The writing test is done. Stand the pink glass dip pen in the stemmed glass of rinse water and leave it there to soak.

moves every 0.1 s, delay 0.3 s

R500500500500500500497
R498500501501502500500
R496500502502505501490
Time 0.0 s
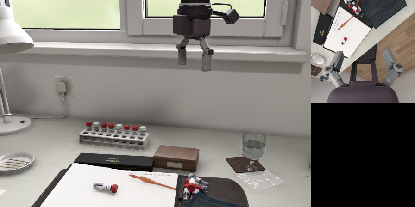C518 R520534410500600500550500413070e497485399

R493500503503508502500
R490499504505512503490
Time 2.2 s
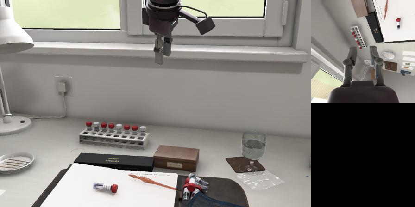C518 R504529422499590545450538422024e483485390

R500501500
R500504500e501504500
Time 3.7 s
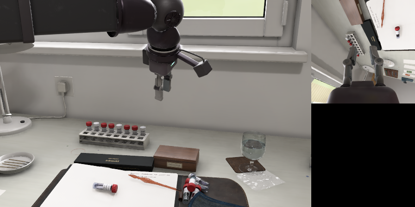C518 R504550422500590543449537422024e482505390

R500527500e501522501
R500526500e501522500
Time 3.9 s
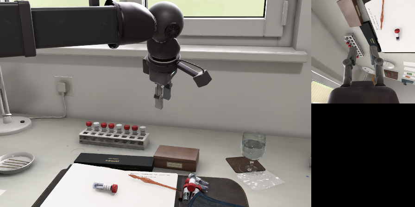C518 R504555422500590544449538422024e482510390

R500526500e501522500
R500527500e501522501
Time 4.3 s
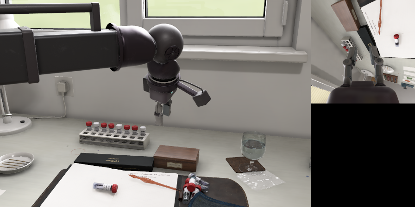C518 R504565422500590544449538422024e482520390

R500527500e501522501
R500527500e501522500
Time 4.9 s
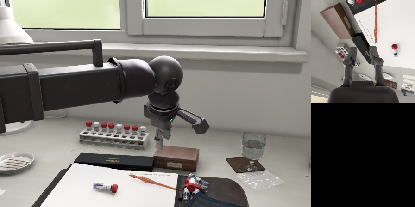C518 R504580422500590544449537422024e482535390

R501528500e501522501
R501527500e501522500
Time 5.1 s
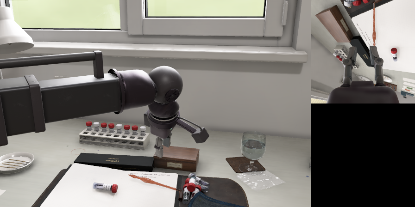C518 R504585422500590544449537422024e482540390

R500526500e501522500
R500522500e500522498
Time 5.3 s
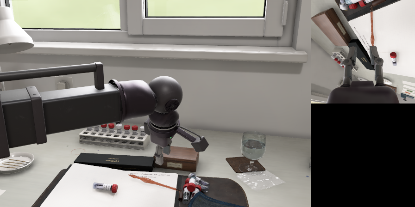C518 R504590422500590544449537422024e482545390

R500518500e500520498
R500513500e500513499
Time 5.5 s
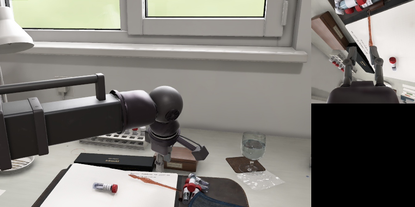C518 R505595422500590544449537422024e482550390

R500507500e500507500
hold
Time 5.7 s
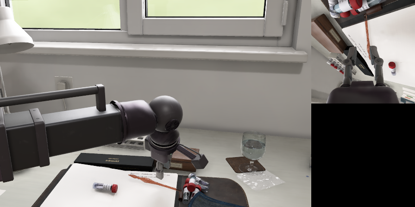C518 R504600422500589545449538423024e482555390

hold
R500500500499500501500
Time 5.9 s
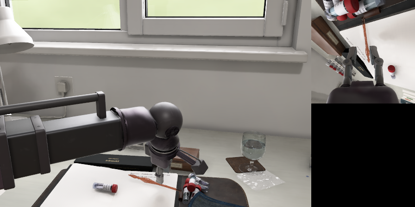C518 R504602422500589545449539423024e482558390

R499502502496498504500
R499504504493496507500
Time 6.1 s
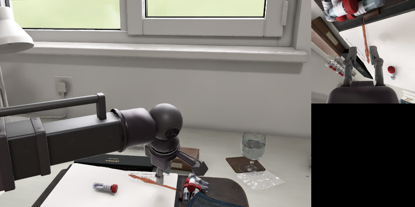C518 R504603422500589545449539423024e482559390

R500505505490496509500
R500504504489496510500
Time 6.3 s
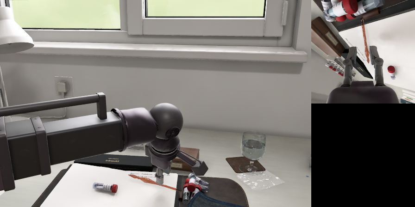C518 R504603422498590544449537422024e482559390

R500503504489495510500
R499502504489495510500
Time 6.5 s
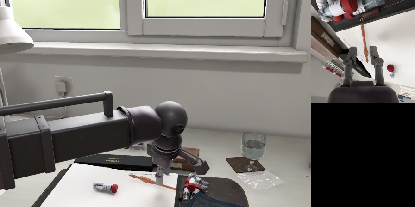C518 R504604423491592538450529419024e485559393

R499501504490495509500
R500499503491496508500
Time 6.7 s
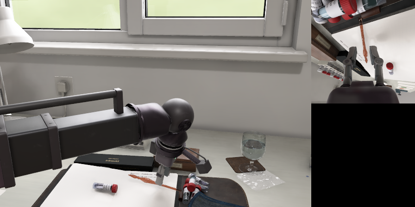C518 R504605424483594530450519415024e489559397

R501499501495498505500
hold
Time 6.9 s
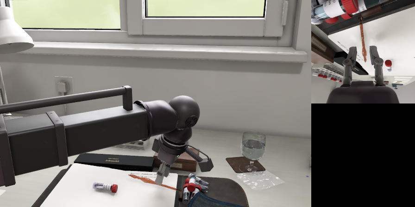C518 R504605425475594522453508412024e493559402

hold
hold
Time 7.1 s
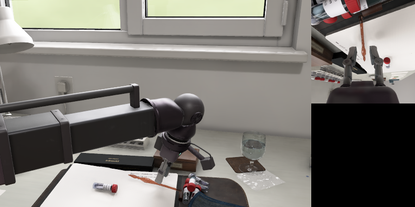C518 R504605426470594516455500411024e496559406

hold
R500504500e500504501
R500510500e500510501
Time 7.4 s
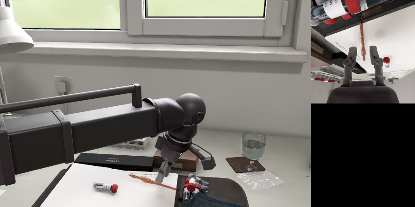C518 R504605425469594515455500411024e497559406

R500513501e500513501
R500510501e500510501
hold
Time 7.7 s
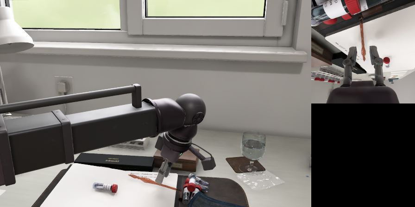C518 R504605425469594515455500411024e497560406

hold
hold
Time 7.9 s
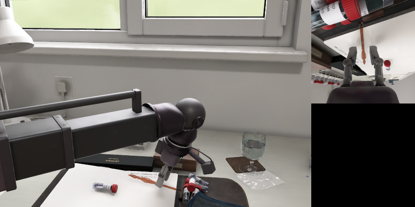C518 R504608425469594515455500411024e497563407

R500499500500500500476
hold
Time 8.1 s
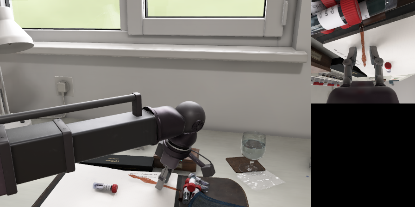C518 R504610426469594515455500411024e497564407

hold
hold
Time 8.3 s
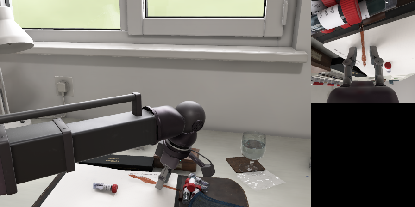C518 R504609426469594515455500411024e497564407

hold
hold
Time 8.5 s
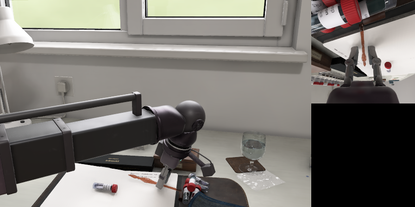C518 R504609426469594515455500411013e497563407

hold
hold
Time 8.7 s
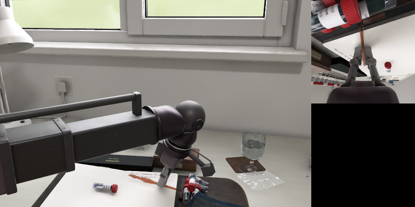C518 R504609426469594515455500411004e497563407

R500499500
R500494500e500494500
R500487500e500487500
R500480500e501481500
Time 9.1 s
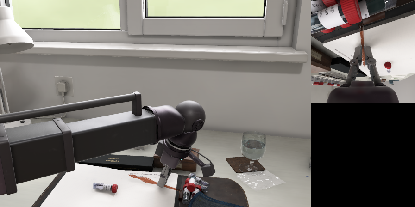C518 R504609426469594515455500411004e497563407

R500475500e501478500
R500470500e503478499
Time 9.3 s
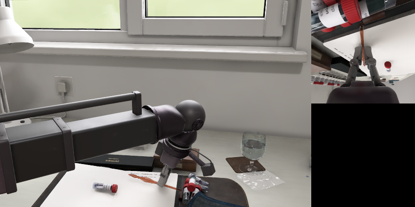C518 R504608426469594515455500411004e497562407

R500471500e503478499
R500473500499500499500e501478500
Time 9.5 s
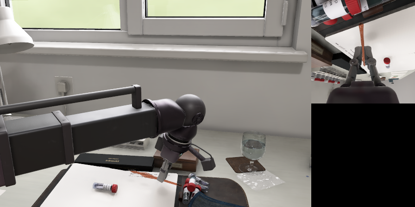C518 R504604426469594515455500411004e497558407

R500472500e500478500
R500472500e501478500
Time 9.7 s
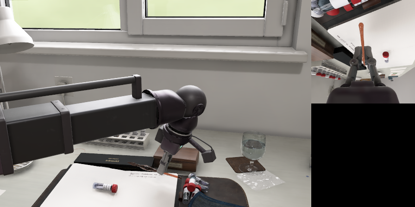C518 R504599426468593516455500411004e497553406

R500472500e500478500
R500473500e500478500
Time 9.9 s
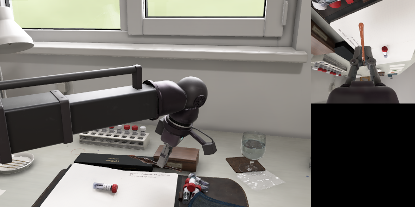C518 R504594426468593516455500411004e498548406

R500472500e500478500
R500472500e500478500
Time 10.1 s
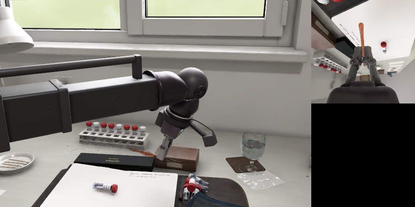C518 R504589426468593516455500411004e498543406

R500475500e499478500
R500481500e497480501
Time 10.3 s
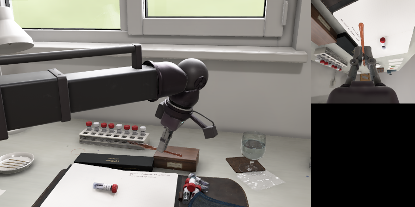C518 R504584426468593516455500411004e498538406

R500489500e498489501
hold
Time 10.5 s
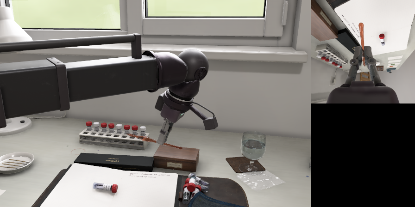C518 R504579426468593516455500411004e498533406

hold
hold
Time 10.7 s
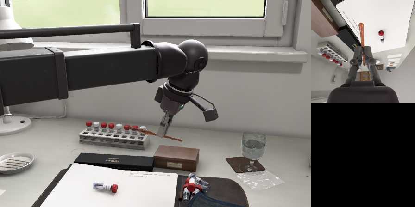C518 R504574426469594515455499411004e497529407

hold
R507502501499498496500
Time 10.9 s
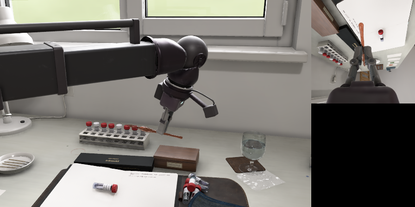C518 R504574426469594515455499411004e497528407

R516504502499497492500
R524505505498495488500
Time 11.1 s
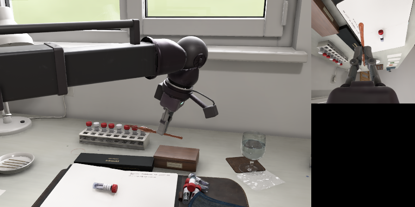C518 R504574426469594515455499411004e497528407

R529506506497494485500
R531505507497494483500
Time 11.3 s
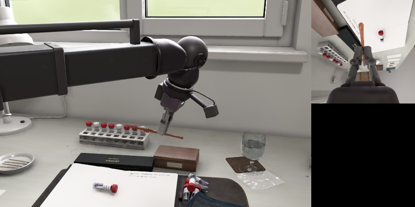C518 R505574426471595514456500410004e497528407

R532502507497494483500
R533500508497494483500
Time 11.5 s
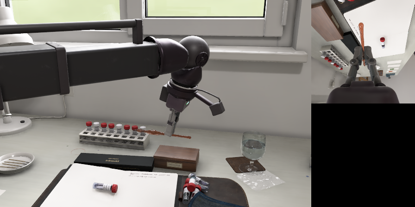C518 R510575426479597512459502409004e499528409

R533499509497494483500
R532498509497493483500
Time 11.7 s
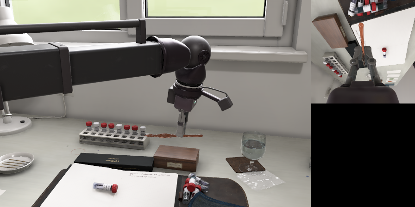C518 R517576428490599509464505407004e500528412

R532496510498493483500
R532494511498494483500
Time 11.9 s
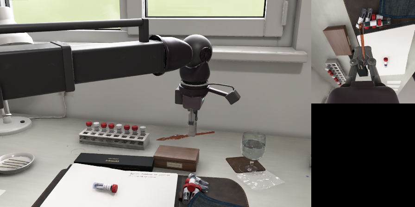C518 R524576430502600506469507405004e501528414

R532492512497494483500
R531490512497494483500
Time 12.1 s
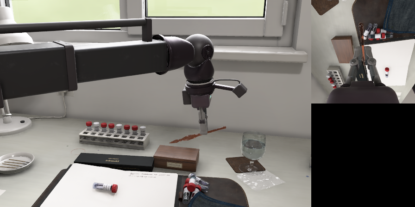C518 R531576432515599504475508404004e503528417

R530489513497494483500
R529488513497494484500
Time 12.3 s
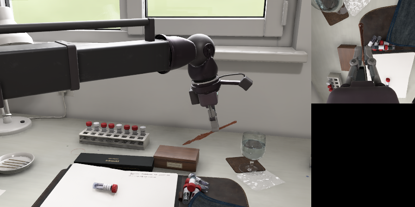C518 R539575434527596504481509402000e504528420

R518492509499496490500
hold
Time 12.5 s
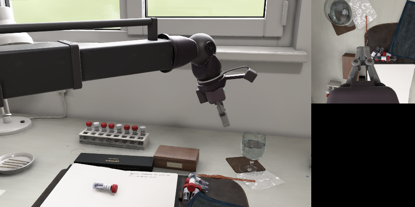C518 R546573437538592503486509401000e505528423

R499499500500500499500
hold
